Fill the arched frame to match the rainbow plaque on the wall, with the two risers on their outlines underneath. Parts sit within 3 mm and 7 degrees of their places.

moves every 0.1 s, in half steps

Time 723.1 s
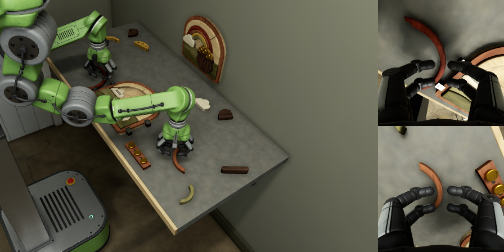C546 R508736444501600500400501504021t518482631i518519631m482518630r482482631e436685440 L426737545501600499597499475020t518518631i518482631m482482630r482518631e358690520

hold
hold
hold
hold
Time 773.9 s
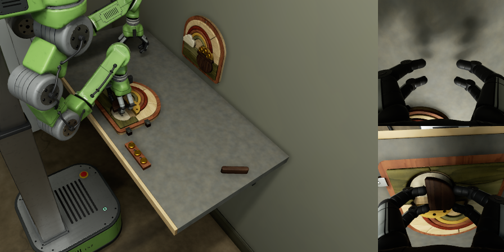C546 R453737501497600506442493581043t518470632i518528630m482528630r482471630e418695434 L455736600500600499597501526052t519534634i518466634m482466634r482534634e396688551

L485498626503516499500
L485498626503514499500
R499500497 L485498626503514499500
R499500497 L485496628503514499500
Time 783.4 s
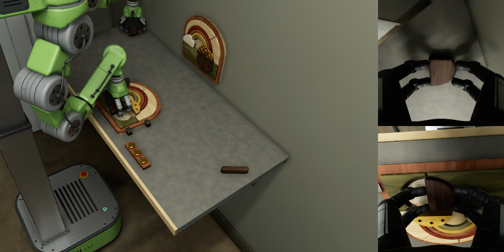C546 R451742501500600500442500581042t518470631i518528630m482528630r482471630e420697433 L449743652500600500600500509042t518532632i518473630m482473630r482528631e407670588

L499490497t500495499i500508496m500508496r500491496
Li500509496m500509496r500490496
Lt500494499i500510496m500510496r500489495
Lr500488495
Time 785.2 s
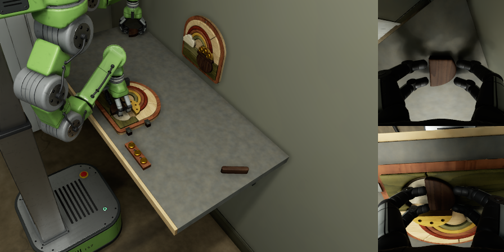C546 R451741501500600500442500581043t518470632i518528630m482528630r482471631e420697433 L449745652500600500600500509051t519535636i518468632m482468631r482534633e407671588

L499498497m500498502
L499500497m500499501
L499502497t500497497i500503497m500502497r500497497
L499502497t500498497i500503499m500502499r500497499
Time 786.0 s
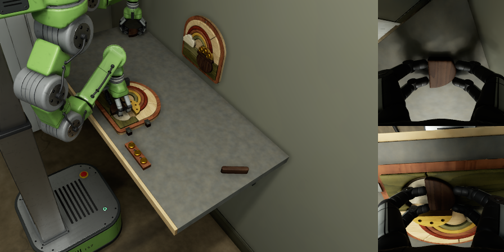C546 R451741501500600500442500581043t518470632i518528630m482528630r482471631e420697433 L449746652500600500600500509046t519532631i518469632m482470631r482530632e407671588

Lt500494499i500510496m500510497r500490496
Lr500492497
Li500508498
Lm500507498
Li500507498
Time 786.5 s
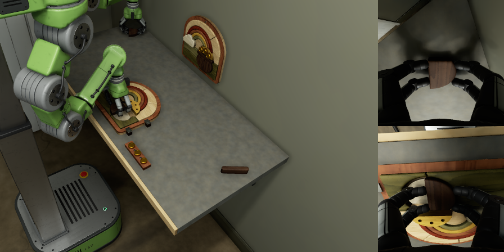C546 R451741501500600500442500581043t518470632i518528630m482528630r482471631e420697433 L449746652500600500600500509043t519531632i518471631m482472630r482528631e407671588

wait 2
Lt500497499i500504499m500504499r500496499
Lt500501500i500501500m500501500r500499500
Li500499500m500499500r500501500
Lt500502503i500498500m500498500r500502500
Lt500502505i500497500m500498500r500502500
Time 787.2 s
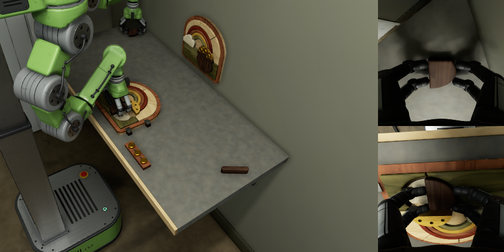C546 R451741501500600500442500581043t518470632i518528630m482528630r482471631e420697433 L449746652500600500600500509047t519533634i518470632m482470631r482530631e407671588

Lt500502505m500497500r500502500
Lt500500501i500498500m500498501r500502500
Lt500500499i500497503m500496503r500503503
L499498497501498504500t500500497
L499498497500498513500i500498502m500498502r500502502
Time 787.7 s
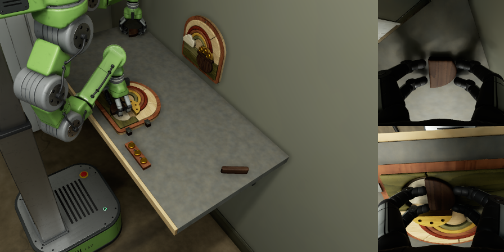C546 R451741501500600500442500581043t518470632i518528630m482528630r482471631e420697433 L449746652498600500600502509052t519534635i518466634m482466633r482534633e408670588

L501496498498498516500
Ri500490496r500511496
L499496497501500504500
hold
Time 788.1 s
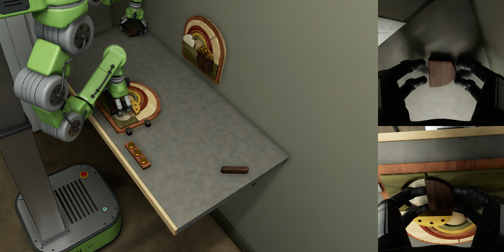C546 R451742501500600500442500581043t518470632i518528630m482528630r482471630e420697433 L449746652491600499599509510052t519534634i518465634m482465634r482534634e412665591

hold
Lt500497497i500503497m500503497r500497497
Lt500494497i500505497m500505497r500495497
Lt500495497i500505497m500505497
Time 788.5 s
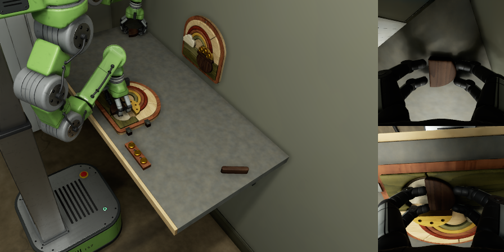C546 R451742501500600500442500581043t518470632i518528630m482528630r482471630e420697433 L449745652490600499599510510047t519531632i518468632m482468632r482532632e412665591

Lt500498499i500504499m500504499r500496499
Lt500504502i500499500m500505500r500495500
Lm500501500r500495500
Lt500501501i500503499m500502499r500498499
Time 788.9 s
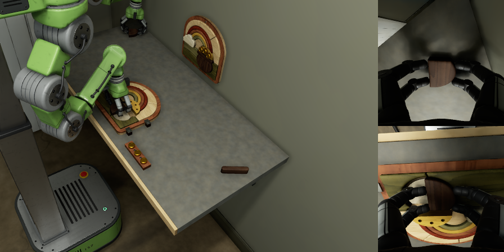C546 R451741501500600500442500581043t518470632i518528630m482528630r482471630e420697433 L449745652490600499599510510048t519532633i518469631m482471631r482528631e412665591

Lt500496498i500508497m500506497r500494497
Lt500493497i500512495m500511496r500490495
Lt500493497i500512495m500511496r500489495
Lt500495498i500509497m500509497
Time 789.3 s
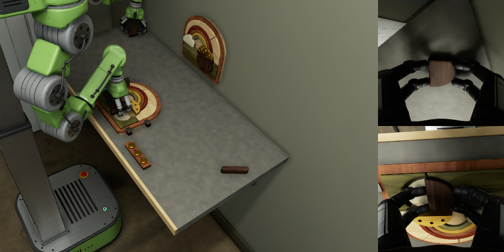C546 R451742501500600500442500581043t518470632i518528630m482528630r482471630e420697433 L449745652490600499599510510043t519530632i518472630m482472630r482528631e412665591

Li500510497m500510497
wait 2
Rt500503499i500495498m500495499r500505499 L499490497
Rt500501500i500499500m500499500r500501500 L499482497
R499498497t500499500i500501500m500501500r500499500 L499476497501500503500
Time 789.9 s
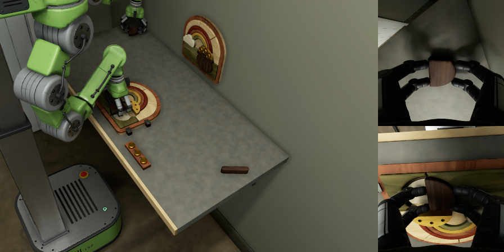C546 R451742501500600500442500581044t518469632i518529630m482529631r482470631e420697433 L449743652490600499599510510043t519530632i518472630m482472630r482528631e412665591

Rt500498503i500502500m500502500r500499500 L498474495500500506500
R499496497i500501500 L501474485499502504500
R499494497 L500476475499504502500
R499484497 L501474449499508502500
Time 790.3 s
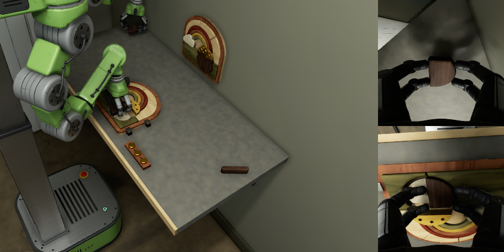C546 R451740501500600500442500581047t518467635i518530630m482530631r482469631e420696433 L449738648487599499599513508043t519530632i518472630m482472630r482528631e412665588

R501478498t500500499i500502501m500502501r500498501 L503468425500514500500
R508480503500502500500t500501497 L504480398500518500500
R519488511t500503496i500497500m500497500r500503500 L505492377499520502500
R541494527500506500500t500508497i500491499m500490499r500510499 L506498369499522502500
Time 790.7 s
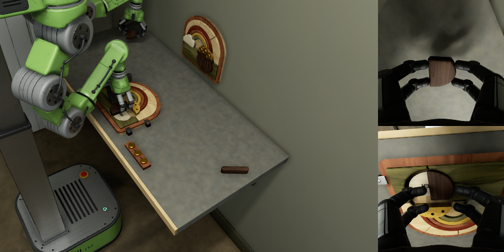C546 R454737503500600500443500582045t518469632i518530631m482530631r482469631e420695436 L451734626488599502599512494043t519530632i518472630m482472630r482528631e406675571

R565498540500508500500t500511498i500489499m500489499r500511499 L508500369497524501500
R592498547501510498500t500506500i500495500m500494500r500506500 L509502372497524501500
R612498548501514498500t500503500i500495500m500495500r500505500 L507502371497524501500
R626498534501514498500t500501500i500496500 L507502371497522501500
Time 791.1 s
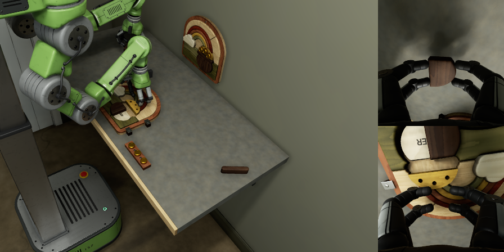C546 R475737513499600500450500587028t518478631i518522631m482521631r482478631e429696452 L452735599488599504596512477043t519530632i518472630m482472630r482528631e398681553

R633498515501514498500r500503500 L508502369497522501500
R630498491501514498500t500503500i500498500 L506500369497524501500
R627498470501514498500t500500499i500498499m500497499r500503499 L506500369497524501500
R624498450501514496500t500503498i500494497m500494497r500506497 L505500370497522501500
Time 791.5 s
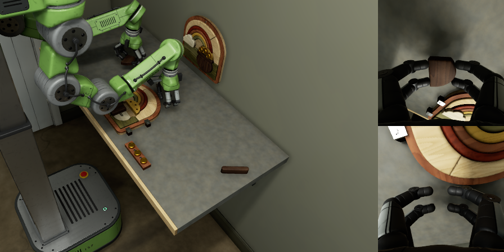C546 R504737510499600500460500592023t518479630i518519630m482518630r482481630e443694464 L454734571489599506591513460043t519530632i518472630m482472630r482528631e391683540

R618498435501514496500t500500499i500499500m500499500r500501500 L505500370497522501500
R609498424501514498500t500501501i500501501m500502501r500499501 L508502369497524501500
R603500413499516497500 L508502369498524499500
R595500404499516497500i500502501 L507502371498522499500
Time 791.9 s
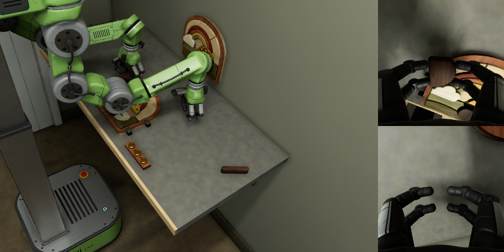C546 R527737493499600500470500595022t518480631i518518630m482519631r482482631e457692464 L456735543490599508583513445043t519530632i518472630m482472630r482528631e386684533

R588498400499514497500r500499500 L505502370497522501500
R583498396499514497500 L505500370497522501500
R578500392499514497500 L505500370498524499500
R575500389499514497500 L505500370498524499500
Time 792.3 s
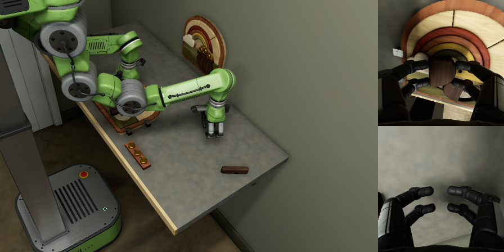C546 R545737470499600500480500598022t518481631i518519631m482519631r482481631e469688459 L457735516491599510572513432043t519530632i518472630m482472630r482528631e388684528

R571498387499514497500 L506500373497522501500
R566498385499514497500 L505500389497520501500
R563498387499514497500 L503500408498516499500
R552498400499512497500 L502504435498512499500
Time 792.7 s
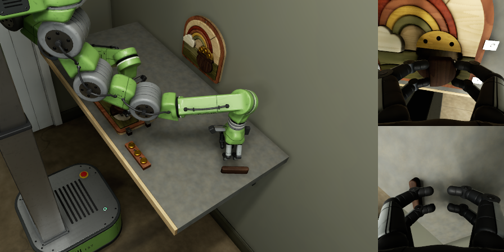C546 R560737446499600500490500600022t518481631i518519631m482519631r482481631e482682450 L459735494492599511562514423043t519530632i518472630m482472630r482528631e394684520

R542498417499510497500 L499506461498508499500
R527506442499508497500 L498504482
R514510465 L498500495
R505508485
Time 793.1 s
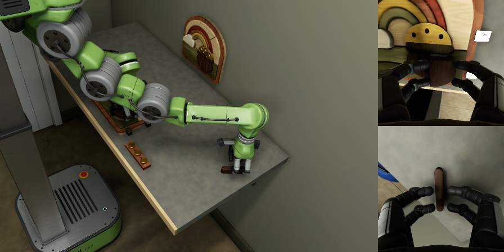C546 R566739435500600500495500600022t518481631i518519631m482519631r482481631e489678444 L459736490492599511560513421043t519530632i518472630m482472630r482528631e395684518

hold
hold
R496498501500502500500
hold
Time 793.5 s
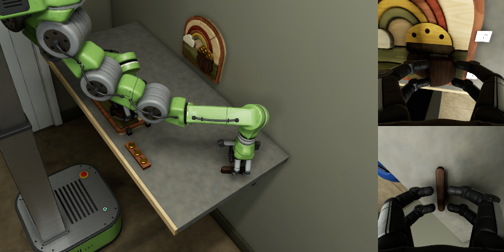C546 R566739434500600500496500600022t518481631i518519631m482519631r482481631e489678444 L459736490492599510560513421043t519530632i518472630m482472630r482528631e395684518

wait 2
R497496501
hold
R497494503 L497500503
hold
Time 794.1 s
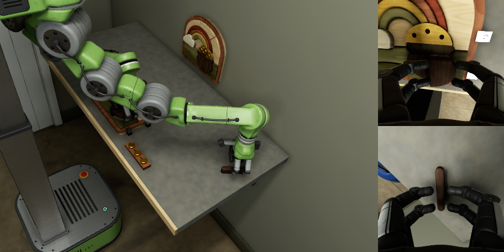C546 R566739435500600500496500600022t518481631i518519631m482519631r482481631e489678444 L459736490492599510560513421043t519530632i518472630m482472630r482528631e395684518

R497496503
hold
hold
R496500499 L496500501
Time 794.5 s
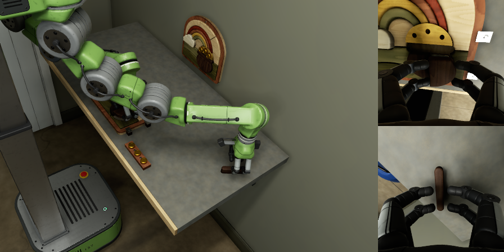C546 R566739435500600500496500600022t518481631i518519631m482519631r482481631e489678444 L459736490492599510560513421043t519530632i518472630m482472630r482528631e395684518

R496502499500498500500 L495500502500504500500
R494506498 L495502502
R494508498 L497504501
R496508499 L497506501
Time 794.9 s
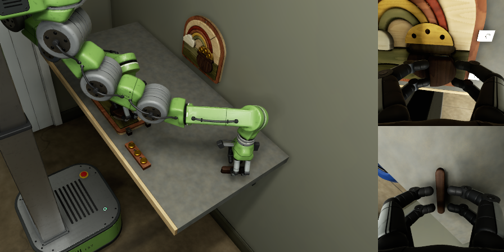C546 R566741435500600500495500600022t518481631i518519631m482519631r482481631e489678444 L458737491492599511559513420043t519530632i518472630m482472630r482528631e395685518

R496508499501498498500 L497504501
R496508501 L497502501
R496508501t500505500i500496500m500496500r500504500 L496504501
Rt500506500i500495500m500495500r500505500 L495506502
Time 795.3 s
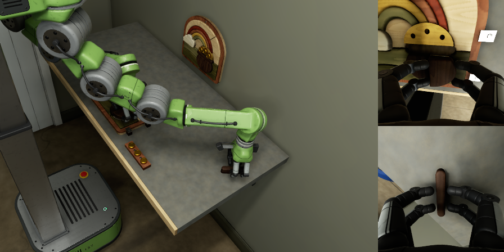C546 R566743434500600500494500600018t518483631i518517631m482518631r482483631e489679444 L458738491492599510559513420043t519530632i518472630m482472630r482528631e394685519

Ri500495500m500495500r500505500 L494506504
Rt500504500i500495500m500495500r500505500 L494506504
R497498501t500498500i500499500m500495500r500505500 L495506502
Rm500498500r500500499 L497506501500502500500
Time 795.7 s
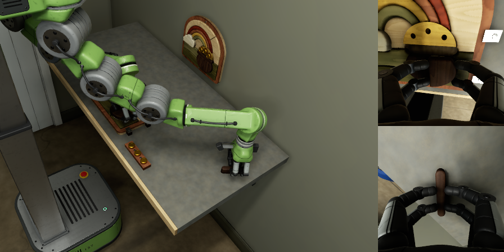C546 R566742434500600500494500600013t518486631i518514631m482514631r482486632e489679444 L458740492492599511559513420043t519530632i518472630m482472630r482528631e394686519

Rt500501498i500496497m500496497r500504497 L498506499
Rt500503498i500494497m500494496r500506496
L496504499
Rt500503499m500494497r500508497 L496504499
Rt500504498i500493497m500493496r500508496 L498498499
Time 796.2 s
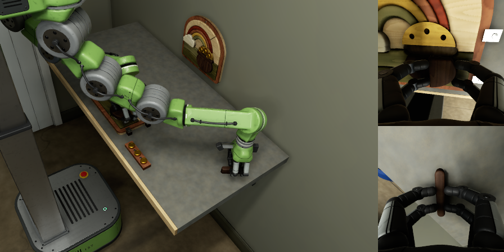C546 R566742435500600500494500600012t518485630i518513630m482513631r482485631e489679444 L458740491492599510558513420042t519530632i518472630m482472629r482528630e394686519

Ri500492496m500492496r500509496 Lt500495499
Rt500505497m500491495r500510495 L498500499m500510496
Ri500491495r500511495
Rt500506497i500490495m500490494r500512494
hold
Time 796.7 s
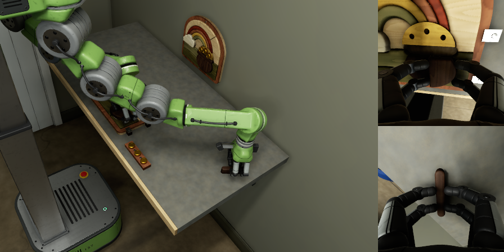C546 R566742434500600500494500600012t518486630i518513630m482513631r482486631e489679444 L458740491492599510558513420042t519530632i518472630m482472629r482528630e394686519

Rt500505497i500491495m500491495r500511495
Rt500502499i500496498m500496498r500505498
R498500499t500499500i500501500m500501500r500500501
Rr500499500
Rt500498500i500502500m500502500r500498500
Rt500497500i500503500m500503500r500497500
Rt500496500i500504500m500504500r500496500
Ri500504500m500504500
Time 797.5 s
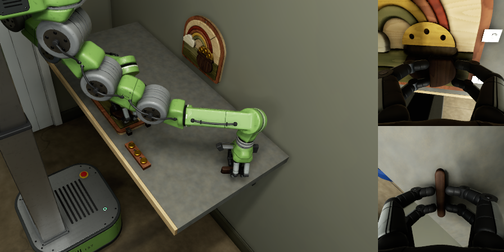C546 R566743434500600500494500600018t518482630i518516630m482516630r482483631e489679444 L458740491492599510558513420042t519530632i518472630m482472629r482528630e394686519

Rt500502500i500499500m500499500r500501500
Rt500507500i500495500m500495500r500505500
Ri500495500m500495500
Ri500495500m500495500r500505500
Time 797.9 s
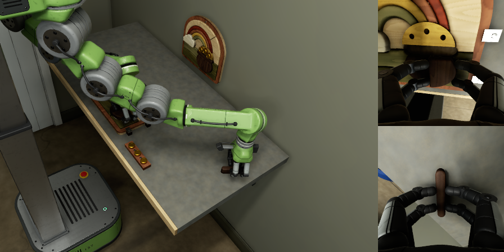C546 R566743434500600500494500600013t518486630i518515631m482515631r482485631e489679444 L458740491492599510558513420042t519530632i518472630m482472629r482528630e394686519

Rt500499500i500499500m500499500r500501500
Rt500501499i500496498m500496498r500504498
Rt500502498i500495497m500495497r500505497
Li500511496
R496498499i500495497m500494497
Ri500494497r500507497
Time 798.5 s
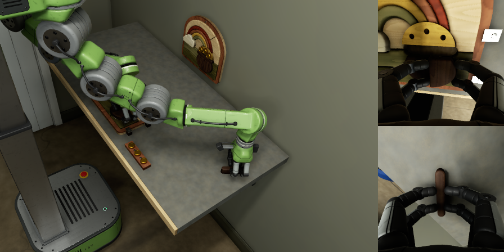C546 R566743434500600500494500600012t518486630i518514630m482514631r482486631e489679444 L458740491492599510558513420042t519530632i518472630m482472629r482528630e394686519

Rt500503498i500493496m500493496r500507496
R497498501t500504498i500492496m500492496r500508496
Rt500505497m500491495r500509495
Ri500491495m500490495r500510495
R497500501i500490495
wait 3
L498498499
L500498500
hold
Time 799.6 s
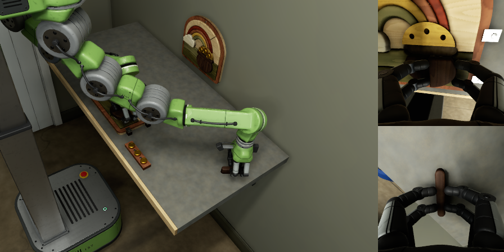C546 R566743434500600500494500600012t518486630i518514630m482514631r482486631e489679444 L458740491492599511558513420042t519530632i518472630m482472629r482528630e394686519

L497498503
hold
L494500500
hold
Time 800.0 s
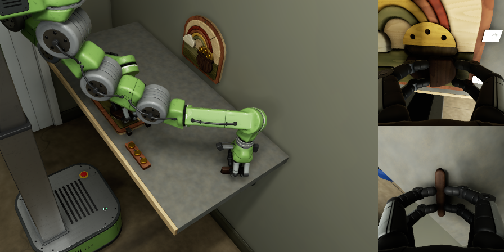C546 R566743434500600500494500600012t518486630i518514630m482514631r482486631e489679444 L458740491492599511558513420042t519530632i518472630m482472629r482528630e394686519

L496500499
L497500497
hold
L499500496
L501500496
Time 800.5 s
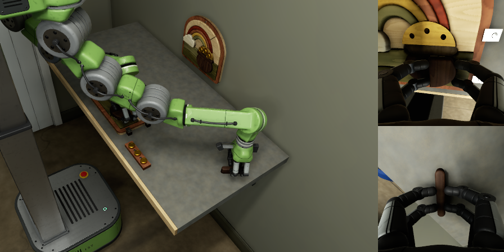C546 R566743435500600500494500600012t518486630i518514630m482514631r482486631e489679444 L458740491492599511558513420042t519530632i518472630m482472629r482528630e394686519

L501500498i501511495m501510498r501489497
L500500500
L497502501
L496506501
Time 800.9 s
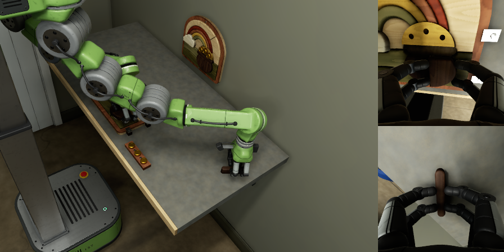C546 R566743434500600501494500600012t518486630i518514630m482514631r482486631e489679444 L458740491492599510558513420042t519530632i518472630m482472630r482528631e394686519

L496506501501498498500
R497498501 L497498501500500500500
L497500501
R498498499
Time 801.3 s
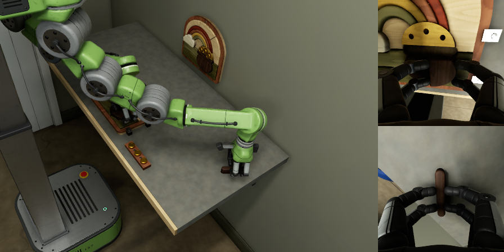C546 R566743435500600500494500600012t518486630i518514630m482514631r482486631e489679444 L458740491492599510558513420042t519531632i518472630m482472630r482528631e394686519

hold
L496498501501500498500
hold
hold
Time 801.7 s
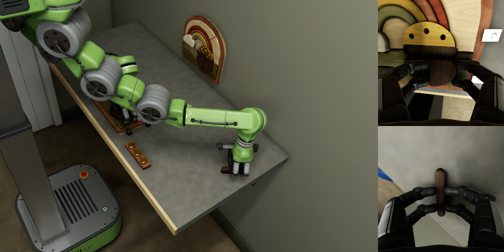C546 R566743434500600500494500600012t518486630i518514630m482514631r482486631e489679444 L458740491493599510558513420042t519531632i518472630m482473630r482528631e394686519

L497502501
L497504501500498500500
L497504501
hold
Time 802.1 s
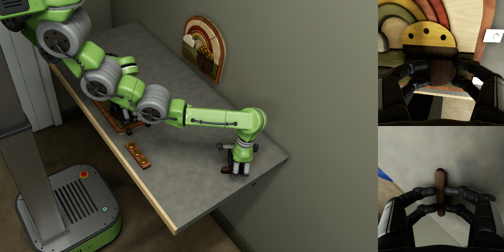C546 R566743434500600500494500600012t518486630i518514630m482514631r482486631e489679444 L458741491493599510559513420042t519531632i518472630m482473630r482528631e394687519

hold
R497490501 Lt500496499i501508497m501507498r501492497
R497480501 Lt500499499i500502499m500502499r500498499
R498476499500500506500 Lt500501501i500499500m500499500r500501500
R497474501499500515500 L497498501i500498500m500498500r500502500
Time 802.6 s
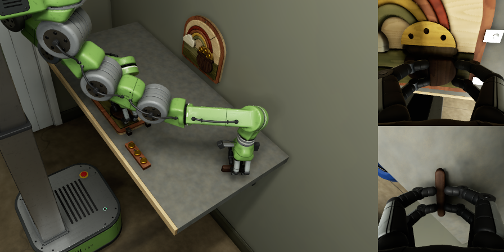C546 R566740434498600501494499600012t518486630i518513630m482514631r482486631e490677444 L458741491493599510559513420043t519531632i518472630m482472630r482528631e393687519

R494474511499494510500 L497496501t500502502
R485478524499488504500 L497494501498500499500t500501502
R469476546499478502500 L496486501492500493500r500501500
R455472567500468500500 L494480504487500489500t500501501i500497501m500497501r500503500
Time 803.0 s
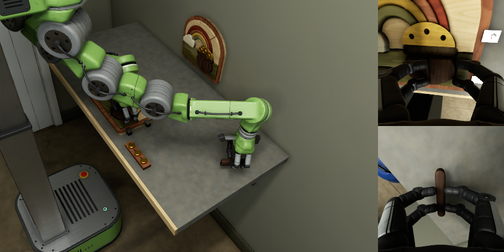C546 R563735440493600499485500599012t518486630i518513630m482514631r482486631e490676446 L458739491495600508559510420046t519532634i518470630m482471630r482530631e392687520

R440480593500456500500 L495484513486500491500t500500498
R427490610500446500500 L499490527488500492500t500500497m500497501
R423498617499440502500 L502494549
R420500618501440503500 L504498573
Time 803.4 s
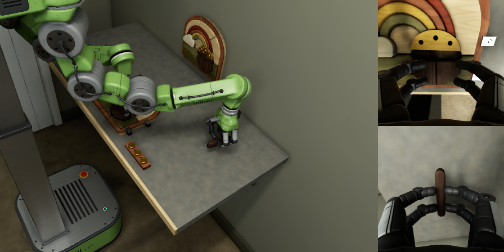C546 R549732462495600496450501586012t518486630i518513630m482514631r482486631e476682456 L458737497500600500559500419048t519532632i518468631m482468631r482533631e387689524

R417500615501442503500 L507500600
R414500612501440503500 L508500622
R411500609500440500500 L507498630
R405500607500442500500 L507500630
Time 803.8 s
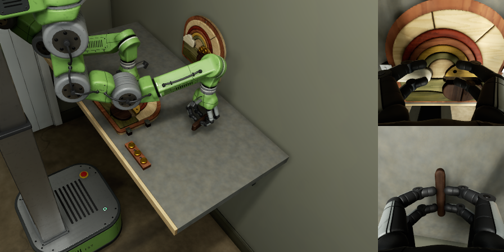C546 R532732486497600494417500556012t518486630i518513630m482514631r482486631e462685464 L460737521500600499559499419048t519532632i518468631m482468631r482533631e385688529

R401500601501442503500 L509500630
R397500595501440503500 L508500628
R390500584501440503500 L507498613
R381500573501440503500 L505498593
